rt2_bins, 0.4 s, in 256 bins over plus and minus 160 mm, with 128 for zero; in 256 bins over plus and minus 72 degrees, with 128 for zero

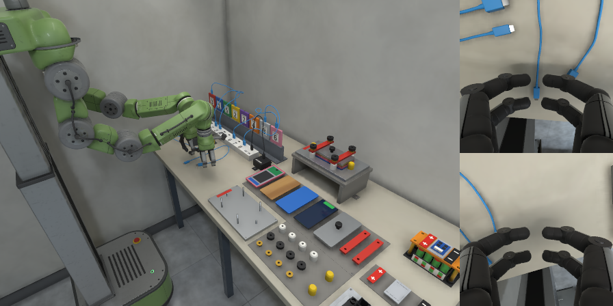R 489 -240 861, 0 0 -100, -35 -93 0, 15, tips 19 -15 130, 18 15 131, -18 15 130, -18 -15 130. L 488 -86 847, 0 0 -100, 9 -100 0, 14, tips 18 15 130, 18 -15 131, -18 -15 130, -18 15 130. Base. Camera 34 -1151 1557, 45 71 -54, 83 -56 -5

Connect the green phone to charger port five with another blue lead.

0 128 128 128 128 128 128 225 128 128 128 128 128 128 128 128 128 128 128 128 129 128 122 128 128 128 226 128 128 128 128 128 128 128 128 128 128 128 128 128 128 128
